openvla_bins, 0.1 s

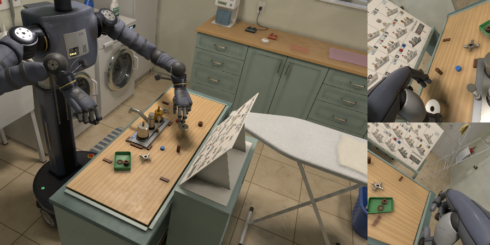R -340 -1 1047, -12 80 58, 87 37 -32, 21, tips 16 22 107, 17 71 108, 6 44 74, -10 40 66, -22 38 59. L -28 -29 1401, -13 80 58, -35 -59 73, 66, tips 15 -7 124, 24 -87 125, 6 -87 125, -10 -40 66, -21 -39 59. Base. Camera 1774, 12 -80 -58

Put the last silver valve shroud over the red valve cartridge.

128 128 128 128 128 128 55 128 128 128 128 128 128 128 128 128 128 128 128 128 128 128 134 134 136 128 128 128 174 128 128 128 128 128 128 128 128 128 128 128 128 128 128 128 128 128 128
